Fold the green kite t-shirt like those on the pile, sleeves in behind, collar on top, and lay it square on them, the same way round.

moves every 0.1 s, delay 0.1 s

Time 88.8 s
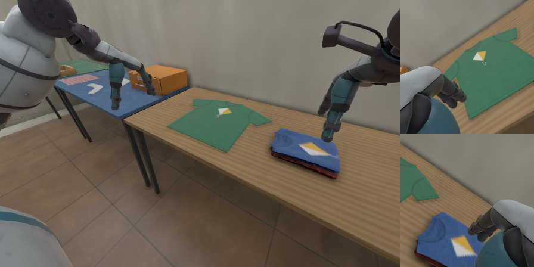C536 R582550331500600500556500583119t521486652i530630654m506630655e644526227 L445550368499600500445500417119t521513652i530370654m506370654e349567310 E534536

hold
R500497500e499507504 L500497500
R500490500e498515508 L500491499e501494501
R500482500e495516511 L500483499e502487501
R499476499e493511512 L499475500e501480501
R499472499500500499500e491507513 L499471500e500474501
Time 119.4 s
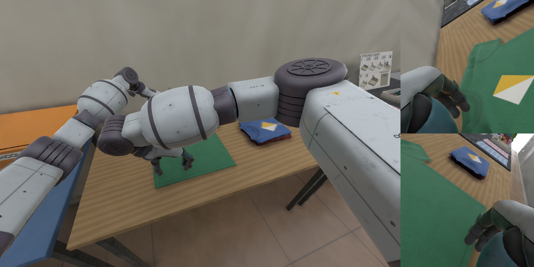C540 R473617338501600500593498537076t522509653i530606654m506606654e555535325 L442617433501600501411502455076t521490653i530394655m506394655e392584318 E508540

R500508502 L502508497
R500510502 L502510496
R500512502 L502511495
R500513502 L502513495
R499512502500500501500 L502513496
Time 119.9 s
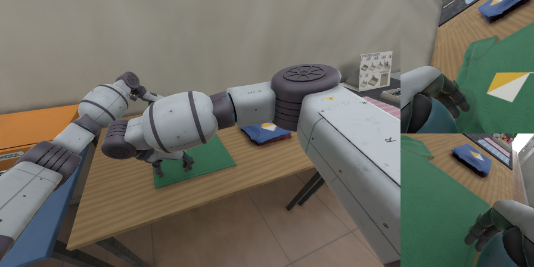C540 R473622339502600500593498537076t522509653i530606654m506606654e554538325 L443622430501600501411502455076t521490653i530394655m506394655e391587316 E508540

R499512501 L501513498
R500512501e501514500 L500513499500500501500
R500512500 L500512500
R500510500 L500510500
R500507500 L500506501
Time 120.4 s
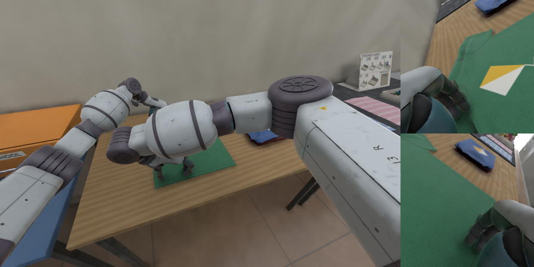C540 R473628339501600500593499537076t522509653i530606654m506606654e554543325 L444629430501600501411501455076t521490653i530394655m506394655e391590314 E508540

R500505499 L500505500
R500503499
hold
Rm500500501
hold
Rt499500500
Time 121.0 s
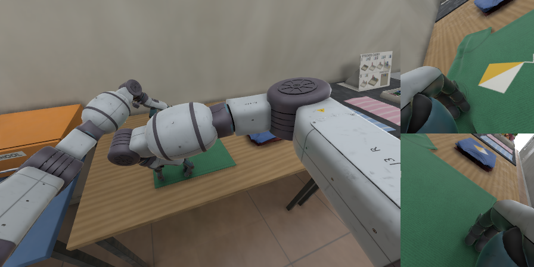C540 R473630340501600500593499537076t522510653i530606654m506607655e554545325 L444630430501600501411501455076t521490653i530394655m506394655e391591314 E508540

R500503500 L500502500
L500503500
L500503501
Lt501500500
Rm500499500 L500503500
hold
Rt500502500i500498500m500498500 Lt501498500i500501500m500502500
Rt500505500i500494500m500495500 Lt501495500i500505500m500505500
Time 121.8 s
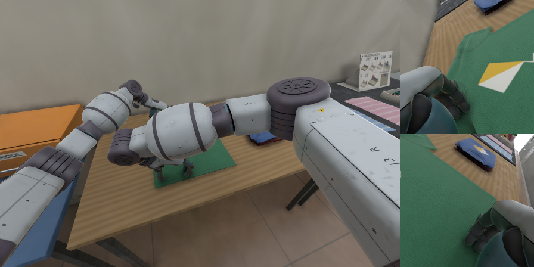C540 R473630340501600501593499536076t521510653i530606654m506606654e554545325 L444631430500600501411501455076t521490653i530394655m506394655e391591314 E508540

Rt500509500i500491500m500491500 Lt500492500i500508500m500509500
Rt500512500i500490500m500489500 Lt500489500i500510500m500510500
Rt500511500i500489500m500489500 Lt500489500i500511500m500511500
R500504500t500510500i500489500m500489500 Lt500489500i500511500m500511500
Rt500510500i500489500m500489500 Lt501490500i500511500m500511500
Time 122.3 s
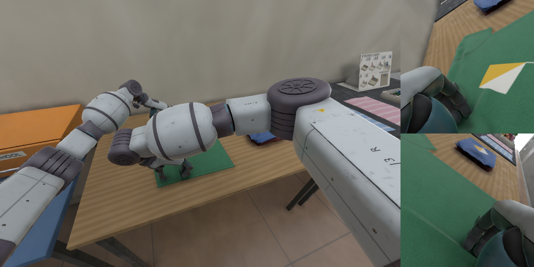C540 R473630340500600500593499537055t521519653i530594655m506595654e554545325 L444631430500600501411501455056t521482653i530405655m506406655e391591315 E508540

Rt500510500i500490500m500489500 L500503501t501490500m500510500
Rt501511500i500495500m500495500 Lt501490500i500506500m500505500
Rt501506500i500499500m500499500 Lt500497499i500504499m500502499
Rt501510498i500492498m500496499 Lt501486497i500513497m500506498
Rt502521495i499484496m500491498 Lt502476493i499519495m500510497
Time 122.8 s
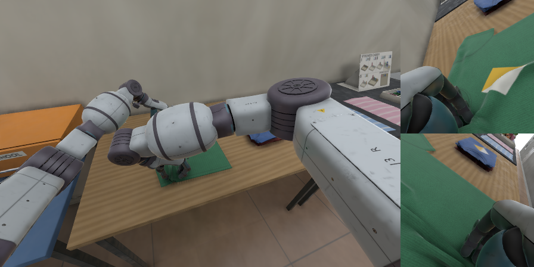C540 R473630340500600500593500537032t521530654i530582655m506582654e554545325 L444630430500600501411501455031t521469653i530418655m506418654e391591315 E508540

Rt503528491i499480494m501489497 Lt503474492i499518494m500510497
Rt502520494m501492498 Lt502484495i500511496m500507498
Rt501507498i500494499 Lt501494499i500506499m500503500
Rt500501500i500497500m500499501 Lt500499500i500502500m500501501
Rt500498501i500498501m499500502 Lt499502501i500502500m500501501
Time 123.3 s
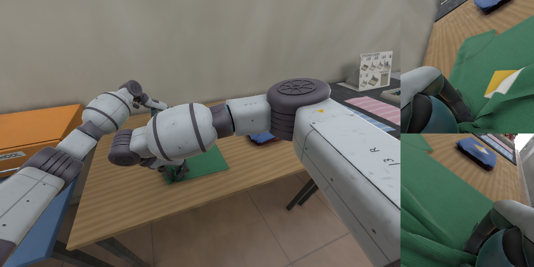C540 R473630340501600500593499537001t522548650i529568652m507571651e554545325 L444631430501600501411501455003t523453650i530431652m506428652e391591314 E508540

Rt500497502i500499501 Lt499503502i500501501m500501501
Rt500496502i500500501 Lt499504502i500500501m500500501
Rm500500501 Lm500500501
Rt499497501 Lt500503501i500500501m500501501
Rt499496501i501501501 Li500499501
Lt500503501
hold
Rt500497501
